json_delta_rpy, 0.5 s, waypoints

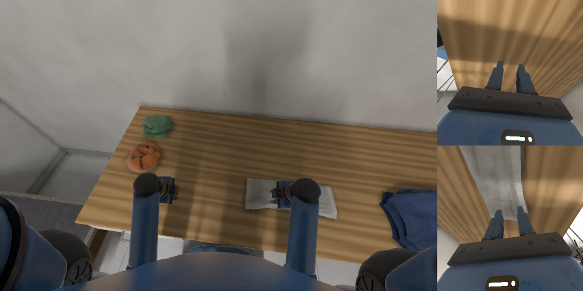R 367 -216 912, 25 13 -96, -97 2 -25, 31. L 361 201 911, 25 -13 -96, 97 2 25, 30. Base. Head 3 54. Camera 102 3 1630, 58 3 -81, 5 -100 0

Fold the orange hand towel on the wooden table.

{"right": {"position": {"x": 0.1, "y": 0.1, "z": 0.0}}, "left": {"position": {"x": 0.2, "y": 0.2, "z": -0.1}}, "base": {"forward": 7.2, "left": 134.2, "turn_left": 2.2}, "head": {"pan": -0.1, "tilt": 0.0}}
